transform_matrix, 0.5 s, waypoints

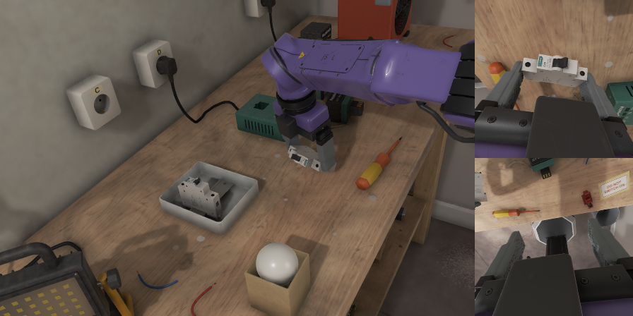R 581 -88 296, 0 0 -100, 0 -100 0, 94. L 641 155 58, -6 -17 -98, 95 -32 0, 83. Camera 326 760 574, 51 -62 -60, -82 -55 -13
right matrix: 1.000 0.000 -0.001 0.581 0.000 -1.000 -0.001 -0.088 -0.001 0.001 -1.000 0.296; gripper: 0.094
left matrix: 0.317 0.947 -0.056 0.641 0.931 -0.322 -0.173 0.155 -0.181 0.003 -0.983 0.058; gripper: 0.083

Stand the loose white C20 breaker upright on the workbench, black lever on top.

right matrix: 1.000 0.000 0.000 0.581 0.000 -1.000 0.000 -0.088 0.000 0.000 -1.000 0.296
left matrix: 0.399 0.911 0.101 0.639 0.885 -0.412 0.218 0.151 0.240 0.002 -0.971 0.065; gripper: 0.070
